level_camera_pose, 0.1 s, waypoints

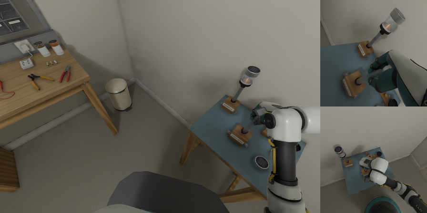R 400 484 297, 2 100 4, 23 -5 97, 9, tips 14 36 123, 24 57 125, 4 61 125, -10 43 56, -22 42 51. Base. Camera 1411, -1 79 61, 100 2 0
R600621324502600504523495597009t500500500i500500500m500500500r500500500l500500500 B500500500

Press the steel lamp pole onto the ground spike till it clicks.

R600622324501600504523496597000t505531484i496483492m501481491l501500501 B500500501
